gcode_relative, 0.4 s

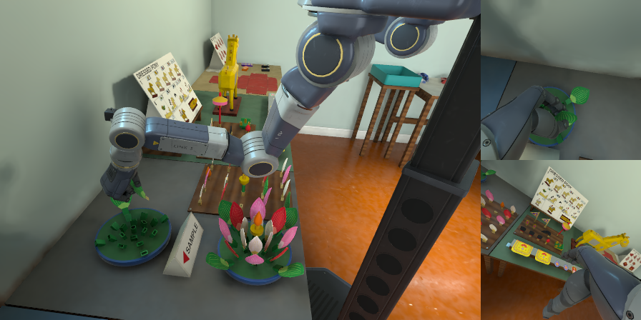R 362 -400 329, 0 0 -100, 91 42 0, 96, tips 15 -12 123, 21 106 124, 4 106 125, -13 107 122, -28 104 102. L 462 432 141, 23 -56 -80, -31 -82 48, 4, tips 15 -35 125, 24 -54 126, 6 -55 125, -10 -40 63, -21 -40 57. Base. Camera -132 666 604, 57 -63 -53, -72 -69 5

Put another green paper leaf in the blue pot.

T1 G91 G1 X0.0 Y0.3 Z0.1
T2 G91 G1 X3.5 Y104.3 Z-17.3 A-8.9 B2.4 C6.7 S0.0
